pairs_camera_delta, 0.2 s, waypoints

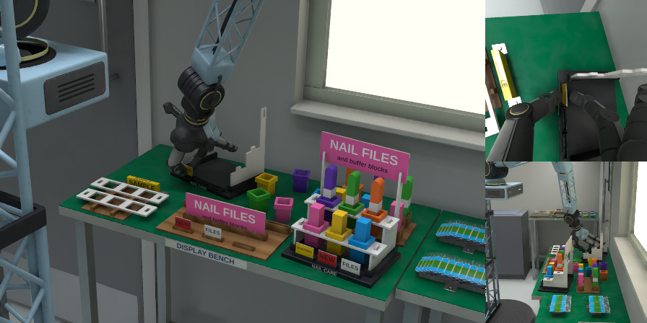R -135 11 1887, -16 63 76, 72 -46 53, 12, tips 0 -19 176, 30 124 157, 0 17 178, -30 125 157. Camera 1605, 2 -91 -41

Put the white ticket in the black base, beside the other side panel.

position x=+0 y=-6 z=-3 grip=+1 thumb thumb_x=+0 thumb_y=+0 thumb_z=+0 index index_x=+0 index_y=+1 index_z=+0 middle middle_x=+0 middle_y=+0 middle_z=+0 ring ring_x=+0 ring_y=+0 ring_z=+0
